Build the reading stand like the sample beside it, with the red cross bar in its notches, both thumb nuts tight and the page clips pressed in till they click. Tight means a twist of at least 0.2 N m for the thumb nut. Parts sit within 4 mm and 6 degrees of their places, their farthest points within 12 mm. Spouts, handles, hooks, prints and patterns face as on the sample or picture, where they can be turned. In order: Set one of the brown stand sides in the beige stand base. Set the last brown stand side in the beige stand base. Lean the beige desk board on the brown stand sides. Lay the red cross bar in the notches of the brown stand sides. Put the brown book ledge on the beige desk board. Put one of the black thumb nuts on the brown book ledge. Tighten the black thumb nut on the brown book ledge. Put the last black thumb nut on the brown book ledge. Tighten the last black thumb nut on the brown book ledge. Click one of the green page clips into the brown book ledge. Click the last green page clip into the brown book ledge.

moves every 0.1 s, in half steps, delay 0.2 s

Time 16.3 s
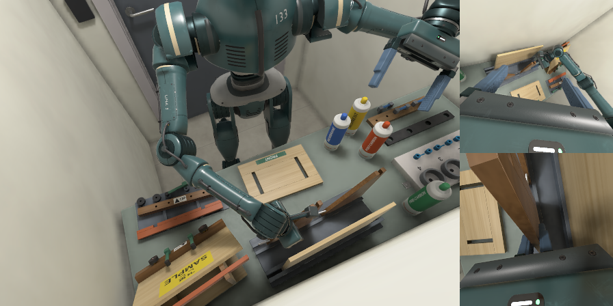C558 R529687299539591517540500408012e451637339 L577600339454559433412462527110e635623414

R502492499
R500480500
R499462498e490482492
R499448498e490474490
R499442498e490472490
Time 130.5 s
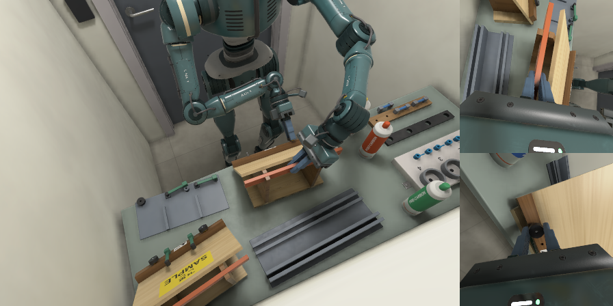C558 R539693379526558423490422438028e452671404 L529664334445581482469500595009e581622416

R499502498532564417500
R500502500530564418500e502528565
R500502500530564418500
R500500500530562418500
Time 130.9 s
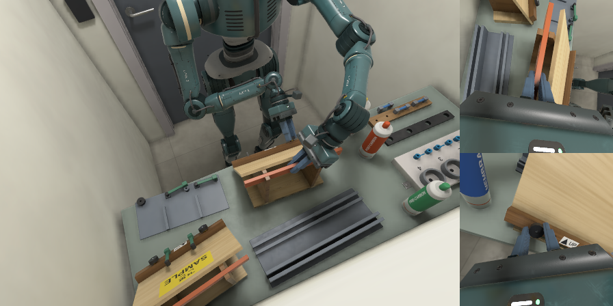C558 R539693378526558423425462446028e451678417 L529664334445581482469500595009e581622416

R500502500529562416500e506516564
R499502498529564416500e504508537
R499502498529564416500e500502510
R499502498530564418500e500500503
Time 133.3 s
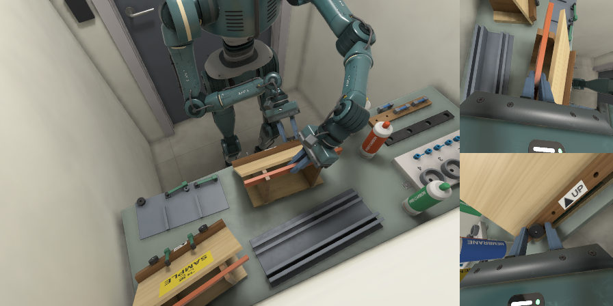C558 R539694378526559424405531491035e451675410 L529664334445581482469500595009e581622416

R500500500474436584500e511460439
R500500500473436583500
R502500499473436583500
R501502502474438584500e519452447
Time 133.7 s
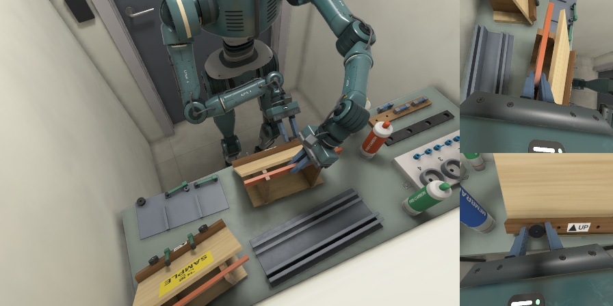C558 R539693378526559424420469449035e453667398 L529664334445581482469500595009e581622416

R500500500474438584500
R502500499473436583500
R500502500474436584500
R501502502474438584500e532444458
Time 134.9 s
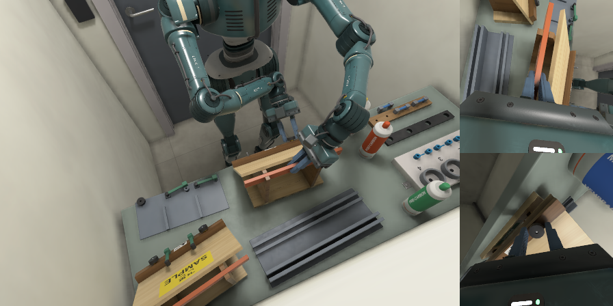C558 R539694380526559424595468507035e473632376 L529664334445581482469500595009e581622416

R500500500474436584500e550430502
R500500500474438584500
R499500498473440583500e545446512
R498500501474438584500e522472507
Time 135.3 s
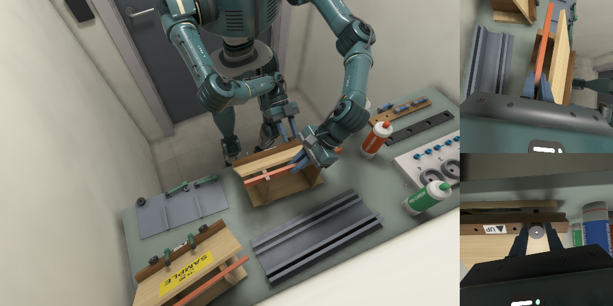C558 R539694380526559424585522547035e480622376 L529664334445581482469500595009e581622416

R500500500474438584500e507490503
R500500500474438584500e500498500
R500500500474438584500e500500500
R500500500474438584500e507492503
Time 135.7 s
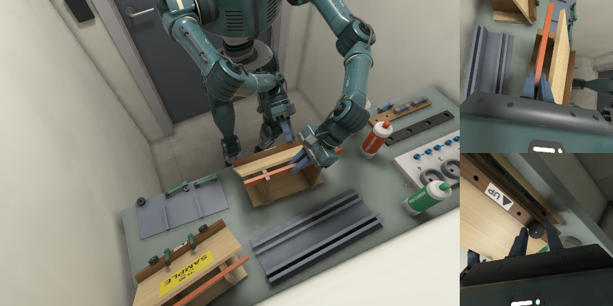C558 R539694380526559424521574564035e486614377 L529664334445581482469500595009e581622416

R502500499473436583500
R502500499475440579500
R500500500476448570500
R499498498484464550500
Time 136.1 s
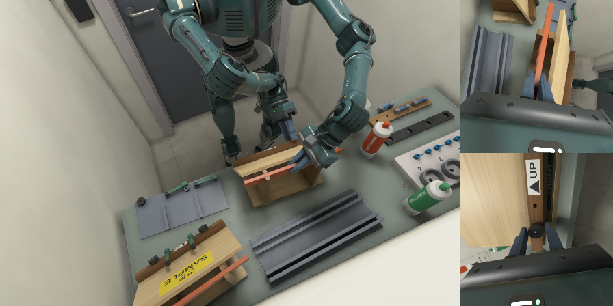C558 R539694380527559424448575541035e491609380 L529664334445581482469500595009e581622416

hold
R500500500499496506500
hold
R500500500500500500465
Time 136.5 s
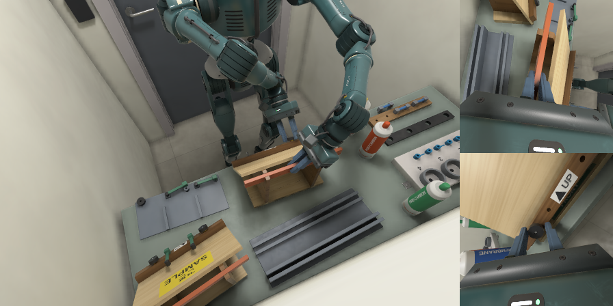C558 R539694380526560424422559520035e495604382 L529664334445581482469500595009e581622416

hold
hold
R500502500
R500502500505510487500
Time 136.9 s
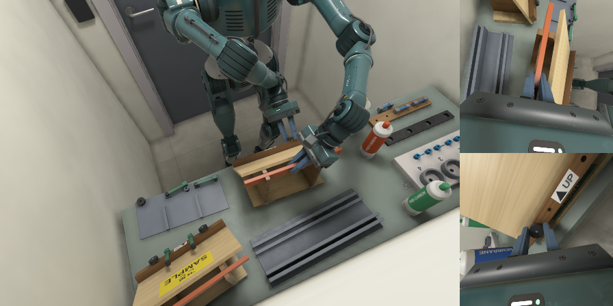C558 R539694380526559424422559520027e495604382 L529664334445581482469500595009e581622416

R500502500512526465500
R500502500520544442500
R500502500526556426500
R500502500527562417500e446564475
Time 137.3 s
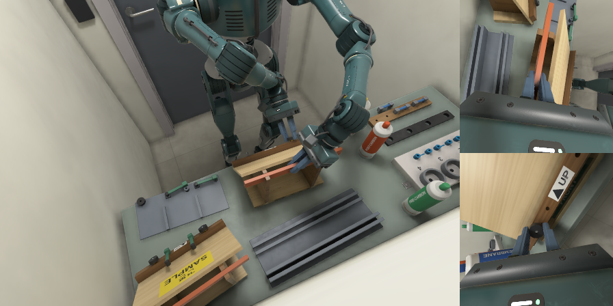C558 R539694380526559424436569532027e491608380 L529664334445581482469500595009e581622416

R500502500529562416500
R500502500529562416500
R500502500529564416500
R500502500529564416500
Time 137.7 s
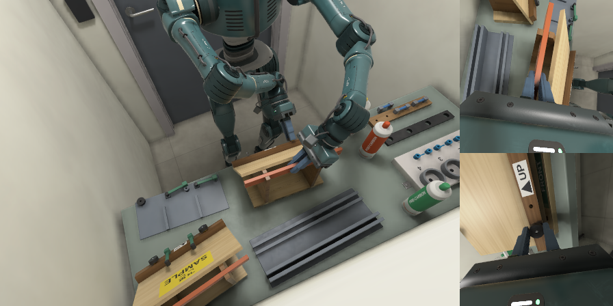C558 R539694380526559424493580559027e483618376 L529664334445581482469500595009e581622416

R500502500529562416500
R500502500529562416500
R501502502529562416500
R503502500529564416500
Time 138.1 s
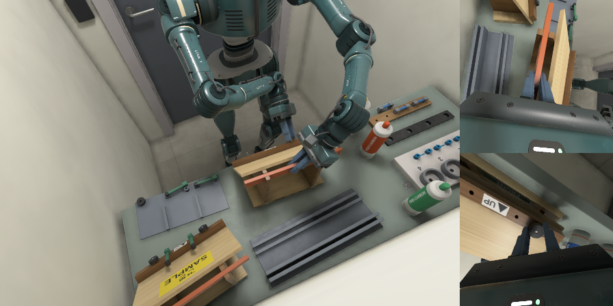C558 R539694379526559424570543557027e471635376 L529664334445581482469500595009e581622416

R503502500529564416500
R502502499529562416500
R500502500529562416500
R502502499529564416500
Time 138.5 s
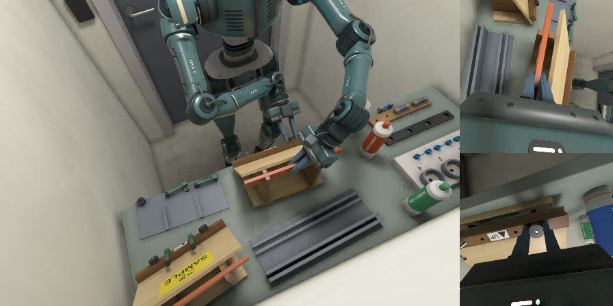C558 R539694379526559424596490525027e464645380 L529664334445581482469500595009e581622416

R502502499529564416500
R502502499529564416500e478550542
R500500500530564418500
R500500500530564418500
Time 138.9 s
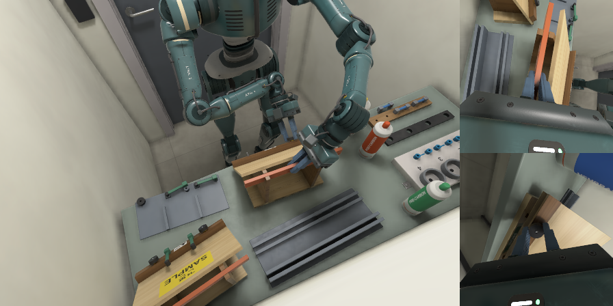C558 R539694379526559423566431470027e456660390 L529664334445581482469500595009e581622416

R500500500530564418500
R502500499529564416500
R502500499529562416500e489536554
R500500500529562416500
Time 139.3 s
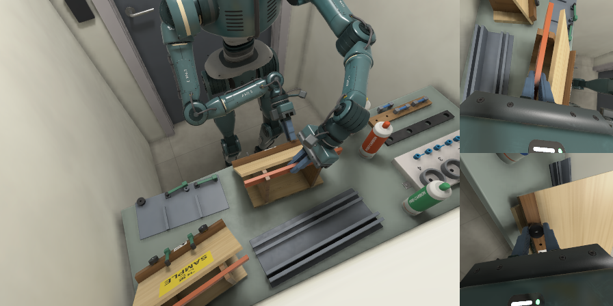C558 R539694378526559423498421439027e453670402 L529664334445581482469500595009e581622416

R500500500529562416500
R500500500529564416500
R500500500529564416500e500526563
R500500500529564416500
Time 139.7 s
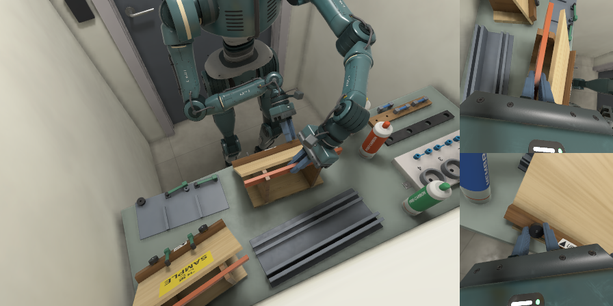C558 R539694378526559423430457443027e451677415 L529664334445581482469500595009e581622416

R500500500529564416500
R499500498530564418500e508516563
R499502498530564418500e506508533
R497502500527560423500e504502512
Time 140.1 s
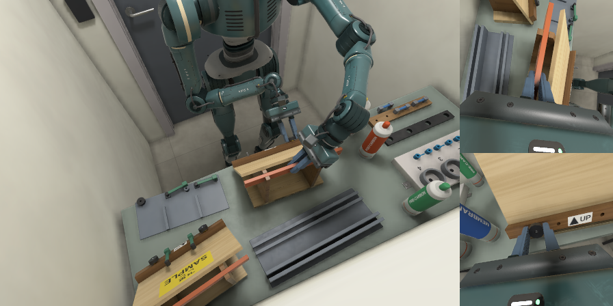C558 R539694378526559424404518481027e452681428 L529664334445581482469500595009e581622416

R497502500525554434500e502500503
R497502500518540453500e502498496
R497502500509520479500
hold
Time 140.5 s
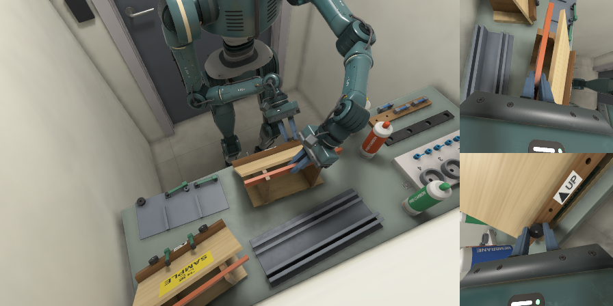C558 R538694378527559424423561519027e452681430 L529664334445581482469500595009e581622416

hold
R500502500504502502510
R500502500504502502508
hold
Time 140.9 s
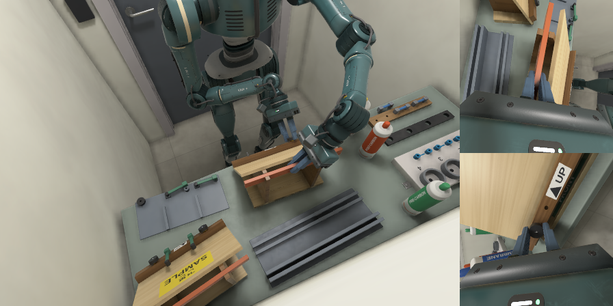C558 R538694378527559424432568528027e452681429 L529664334445581482469500595009e581622416

hold
R500500500498498504500
R500498500490482524500
R502498499483462549500
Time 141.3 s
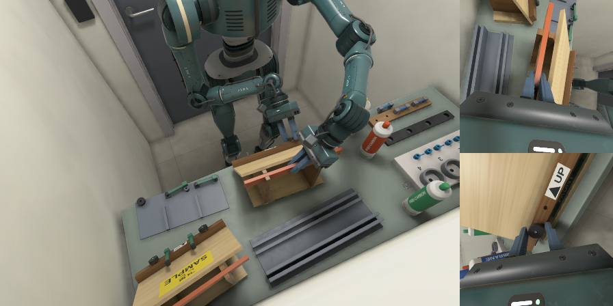C558 R538694378526560424431566528035e452681429 L529664334445581482469500595009e581622416

R502500499478446569500e494484436
R502500499474438582500
R500500500472434586500
R500500500473434587500e501468428
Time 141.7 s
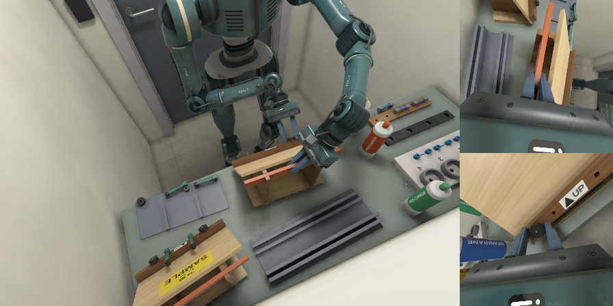C558 R539694378526559424405530491035e451678418 L529664334445581482469500595009e581622416

R502500499473434587500
R502500499472434588500
R501502502470434587500e511460436
R500502500470434587500
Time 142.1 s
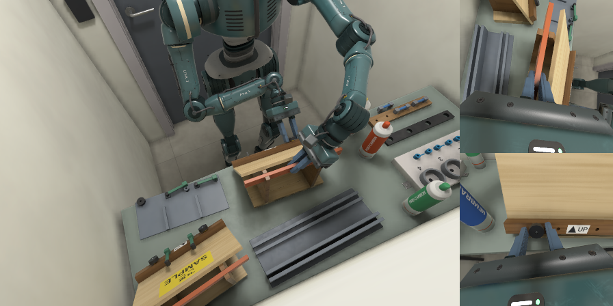C558 R539693378526560424416474451035e452673407 L529664334445581482469500595009e581622416

R500502497473434587500
R502502499473434587500
R500500500472434588500e524446447
R501500502472434588500
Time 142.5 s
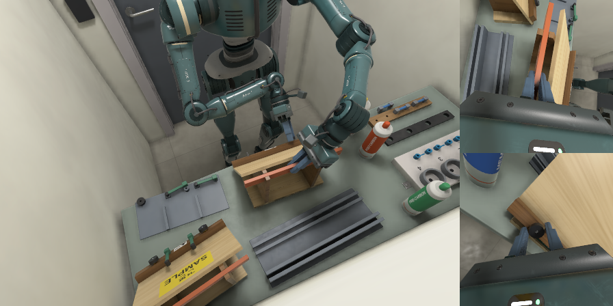C558 R539694378526559424488424437035e456662392 L529664334445581482469500595009e581622416

R501500502473434587500
R500502500473434587500
R500502500472434586500e535438463
R500502500470434587500
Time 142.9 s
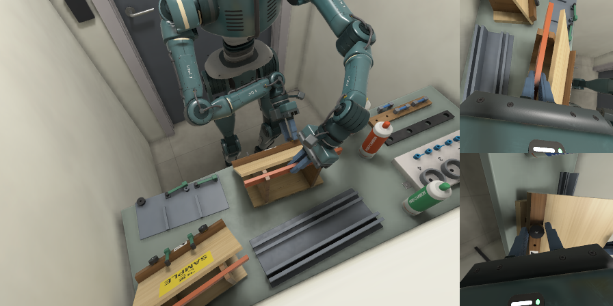C558 R540694379526559424562429466035e461650383 L529664334445581482469500595009e581622416

R500500500472434588500
R499500498472436588500
R500500500473436587500
R500500500473436587500
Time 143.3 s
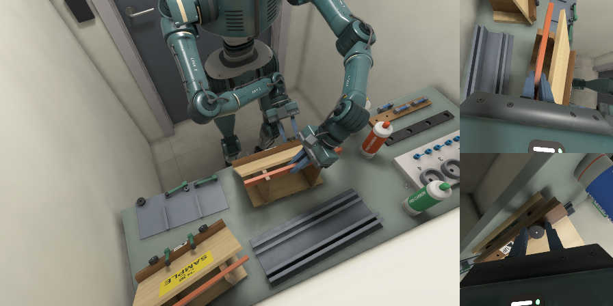C558 R540694379526559424596479517035e470637377 L529664334445581482469500595009e581622416

R500500500472434588500e551426493
R499500498472434588500
R499500498472434588500
R500500500473436587500
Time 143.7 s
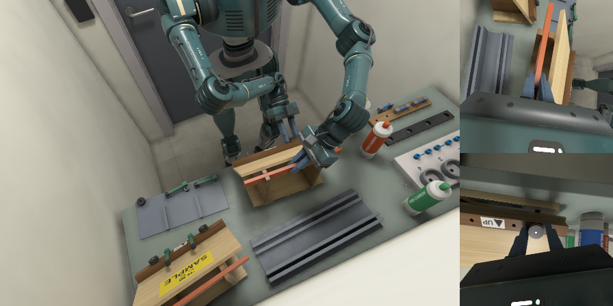C558 R539694379526559424570543557035e480622376 L529664334445581482469500595009e581622416

R498500501473436587500e529464509
R500500500473436587500e510486503
R500500500472434588500e503494500
R502500499472436586500
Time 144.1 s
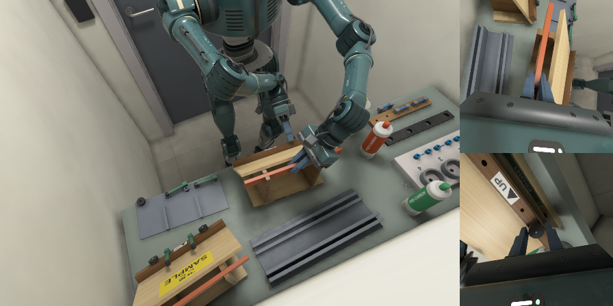C558 R539694380526560424500579562035e486614377 L529664334445581482469500595009e581622416

R500500500475442576500
R500500500479452564500e520478511
R500500500488472538500
hold
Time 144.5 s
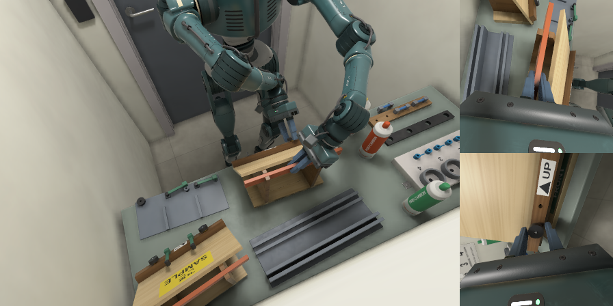C558 R539694380526559424437570533035e491609380 L529664334445581482469500595009e581622416

hold
R500500500500500500465
hold
hold
